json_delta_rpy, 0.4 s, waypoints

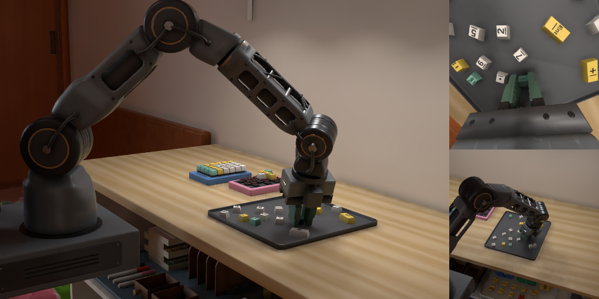R 481 -230 23, 11 32 -94, 94 -35 -1, 17. Base. Camera -307 -1103 407, 55 81 -21, 83 -56 2

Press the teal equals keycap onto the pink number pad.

{"arm": {"position": {"x": 0.0, "y": 0.0, "z": 35.0}, "rotation": {"roll": -3.2, "pitch": 1.0, "yaw": -0.5}, "grip": 0.16}}
